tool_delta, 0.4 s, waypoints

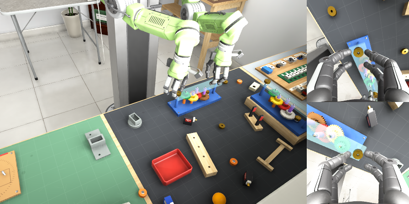R 120 589 695, -4 100 2, -53 0 -85, 31, tips 19 -23 146, 18 24 146, -18 24 146, -18 -23 147. L 300 589 787, -5 100 -1, 16 0 -99, 30, tips 18 23 147, 18 -23 147, -18 -23 147, -18 24 147. Base. Camera 688, 4 69 73, 100 -6 0

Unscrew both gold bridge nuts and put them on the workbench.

R502492500503500558477t500514496i500482495m500482495r500518495 L502492500503501557477t500491498i500509498m500511497r500489497 B500501500
